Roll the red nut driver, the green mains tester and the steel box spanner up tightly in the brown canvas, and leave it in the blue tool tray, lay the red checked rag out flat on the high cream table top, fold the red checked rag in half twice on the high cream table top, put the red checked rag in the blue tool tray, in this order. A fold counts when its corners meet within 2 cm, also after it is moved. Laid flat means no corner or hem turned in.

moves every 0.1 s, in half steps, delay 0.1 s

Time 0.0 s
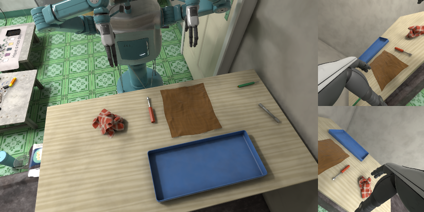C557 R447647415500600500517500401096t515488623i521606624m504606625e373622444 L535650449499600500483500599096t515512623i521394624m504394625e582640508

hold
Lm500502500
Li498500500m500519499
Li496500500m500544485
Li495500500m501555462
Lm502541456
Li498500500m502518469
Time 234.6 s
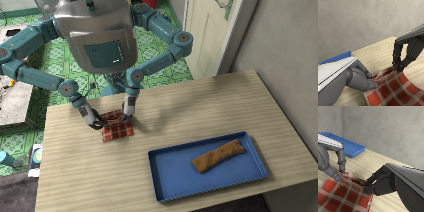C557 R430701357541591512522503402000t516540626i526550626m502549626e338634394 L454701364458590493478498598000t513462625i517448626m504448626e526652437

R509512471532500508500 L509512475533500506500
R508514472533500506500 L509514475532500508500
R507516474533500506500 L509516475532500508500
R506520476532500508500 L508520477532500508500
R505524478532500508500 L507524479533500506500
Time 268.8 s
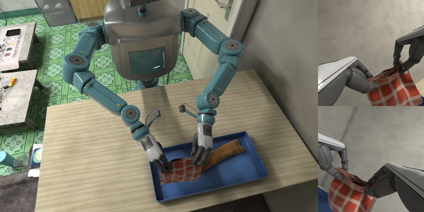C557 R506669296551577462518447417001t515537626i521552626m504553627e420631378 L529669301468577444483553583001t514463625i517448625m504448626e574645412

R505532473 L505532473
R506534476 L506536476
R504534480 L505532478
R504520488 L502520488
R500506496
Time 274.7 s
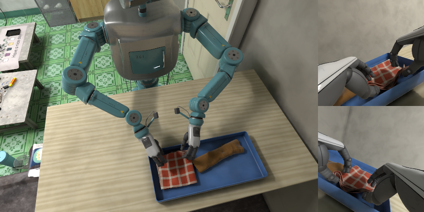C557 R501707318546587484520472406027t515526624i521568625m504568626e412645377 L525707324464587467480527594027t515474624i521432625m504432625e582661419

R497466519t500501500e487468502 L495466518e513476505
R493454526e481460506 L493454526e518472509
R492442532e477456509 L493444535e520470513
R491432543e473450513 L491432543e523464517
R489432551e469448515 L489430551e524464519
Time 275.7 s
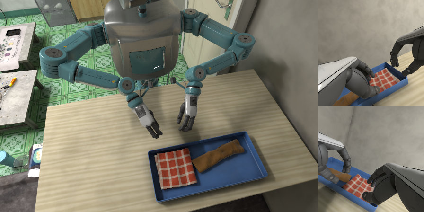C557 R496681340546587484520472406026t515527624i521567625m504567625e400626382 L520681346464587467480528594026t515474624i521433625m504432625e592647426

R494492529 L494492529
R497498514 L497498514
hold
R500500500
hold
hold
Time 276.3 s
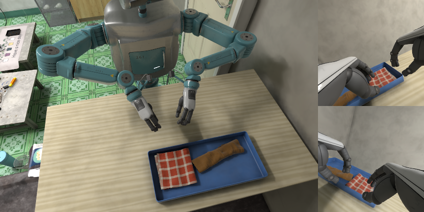C557 R495679345546587484520472406026t515527624i521567625m504567625e397624383 L519679351464587467480527594026t515474624i521433625m504432625e594646428

hold
R506512489504500509500t500497500i500503500m500503500 L519498481503500499500t500503500i500497500m500497500
R510524481509502518500t500491500i500509500m500509500 L538498461505498498500t500509500i500491500m500491500
R516532474512502524500t500486500i500514500m500514500 L555496447508498497500t500514500i500486500m500486500
R515534472513502527500t500486500i500514500m500514500e564478495 L558496445508498497500t500514500i500486500m500487500e496482498
R515536472512502529500e568482495 L559494443508498497500t500509500e496480498
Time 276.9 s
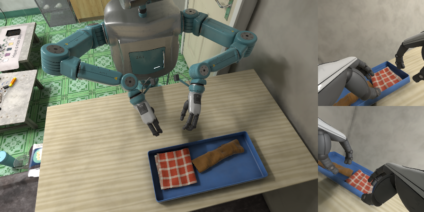C557 R496683342537592489522480405042t515519624i521576625m504575626e404622382 L525679345465589470480524595042t515482624i521424625m504424625e594645428

R515536472512502529500e567490497 L558496445509498496500i500496500
R515538472512502529500 L559496443509498496500
R515536472511504526500 L557496442506498497500
R515536476511504526500e563528492 L558496445506498497500
R512536477511502526500e555542490 L554496449508500497500
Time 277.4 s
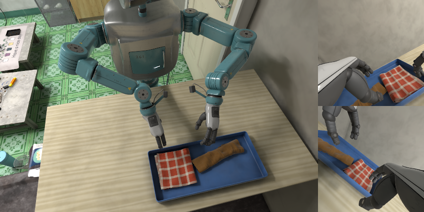C557 R499693335512599499523496403060t515510624i521584625m504584625e422621381 L541678330468592476479517596060t515491624i521416625m504416625e592642426

R508540484509500518500e533552488 L536496465505500498500
R503544490503500508500e513550489 L516498482
R498546495 L505500496
R497546496500500500500
R496538498
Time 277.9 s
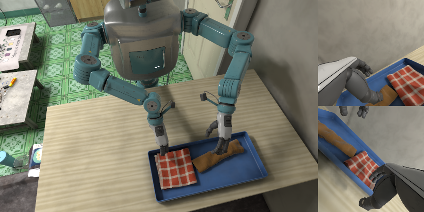C557 R500704332499600505522505403060t515510624i521584625m504584625e429632378 L549677322469593480479514597060t515491624i521416625m504416625e588641422

R492532498
R488524498
R486520497
R486510497e484514496
R486504497e480516496
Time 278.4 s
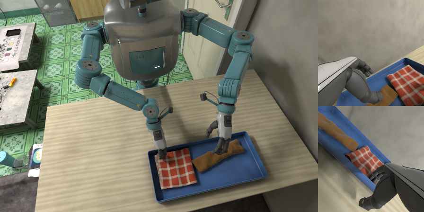C557 R498712331499600505522505403060t515510624i521584625m504584625e428637377 L549677322469593480479514597060t515491624i521416625m504416625e588641422

R486502497
R487498495
R492484498
R496468500
R497456501
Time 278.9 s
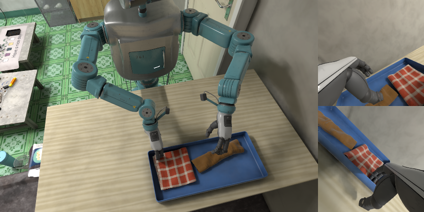C557 R495711330499600505522505403060t515510624i521584625m504584625e424638377 L549677322469593480479514597060t515491624i521416625m504416625e588641422

R499454502
R503450504
R506446510
R509438514e503462508
R510438516
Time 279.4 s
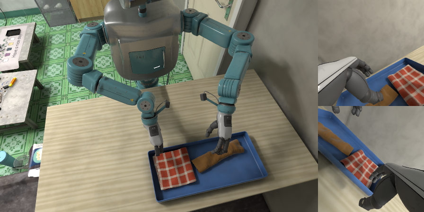C557 R495699331499600505522505403060t515510624i521584625m504584625e423632378 L549677322469593480479514597060t515491624i521416625m504416625e588641422

R511442517
R510452515
R506472510
hold
R500500500
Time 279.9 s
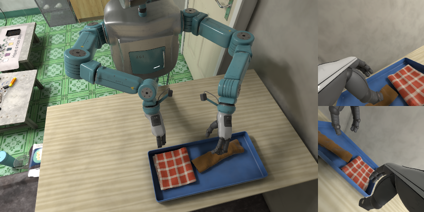C557 R497686335499600505522505403060t515510624i521584625m504584625e423625380 L549677322469593480479514597060t515491624i521416625m504416625e588641422

hold
hold
hold
hold
hold
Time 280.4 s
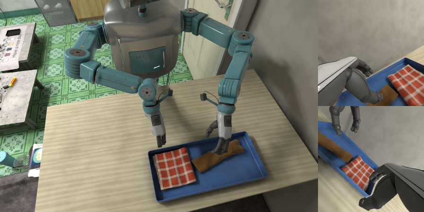C557 R497686335499600505522505403060t515510624i521584625m504584625e423625380 L549677322469593480479514597060t515491624i521416625m504416625e588641422

hold
hold
hold
hold
hold
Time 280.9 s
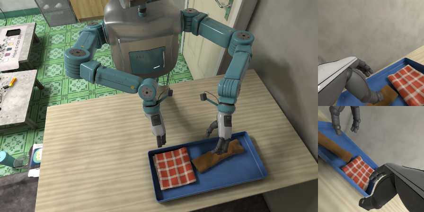C557 R497686335499600505522505403060t515510624i521584625m504584625e423625380 L549677322469593480479514597060t515491624i521416625m504416625e588641422

done
